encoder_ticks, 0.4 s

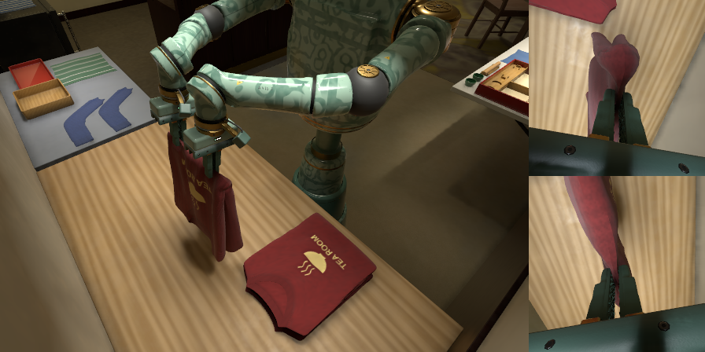R joints 79 6 -71 56 102 -112 -6, 578 -54 422, 14 1 -99, 99 -2 14, 7. L joints 87 14 -87 63 111 -102 -10, 574 92 418, 13 1 -99, 99 -1 13, 7. Torso joints 569. Base. Camera 813 564 949, -44 -52 -73, -76 65 0
2951,2116,1236,2690,3208,769,1984,7,3033,2207,1053,2762,3316,885,1937,7,569,0,0,2048

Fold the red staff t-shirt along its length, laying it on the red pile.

2951,2117,1236,2692,3208,769,1986,6,3033,2206,1053,2762,3316,884,1937,6,569,0,102,2050
